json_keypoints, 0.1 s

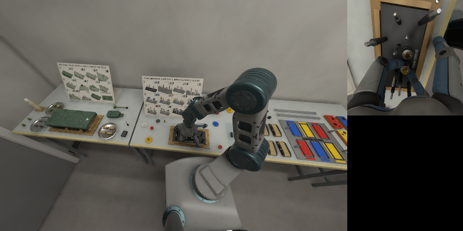R 342 50 40, 0 0 -100, -67 74 0, 19, tips 0 -19 157, 97 0 156, 0 19 157, -97 0 156. Base. Camera 12 158 757, 58 -4 -82, -7 -100 0
{"arm": {"points": [342.4, 49.8, 159.5, 355.3, 35.4, 39.5, 329.2, 64.3, 39.5], "thumb": [0.0, -19.3, 157.1], "index": [96.8, 0.0, 155.9], "middle": [0.0, 18.5, 156.9], "ring": [-97.0, 0.0, 155.8]}, "base": [0.0, 0.0, 0.000]}

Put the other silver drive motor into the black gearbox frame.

{"arm": {"points": [342.2, 49.7, 156.0, 348.8, 42.4, 36.0, 335.5, 57.2, 36.0], "thumb": [0.0, -11.5, 153.7], "index": [96.7, 0.0, 156.0], "middle": [0.0, 6.4, 151.2], "ring": [-97.1, 0.0, 155.7]}}
